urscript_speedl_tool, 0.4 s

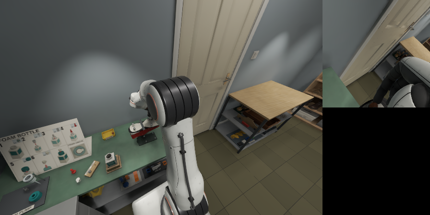R -41 636 635, 4 100 3, 71 -5 71, 1, tips 24 48 154, 26 79 156, 9 62 98, -14 58 88, -30 57 79. Base. Camera 835, 0 65 76, 100 0 0

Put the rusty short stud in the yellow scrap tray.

speedl(in_tool([0.001, 0.003, 0.000, 0.00, 0.02, -0.38]), a=5)
rq_move(255)
set_thumb([0.000, 0.000, 0.000])
set_index([0.000, 0.000, 0.000])
set_middle([0.000, 0.002, -0.003])
set_ring([0.000, 0.001, -0.003])
set_little([0.000, 0.000, 0.000])
set_base([0.000, 0.000, 0.000])
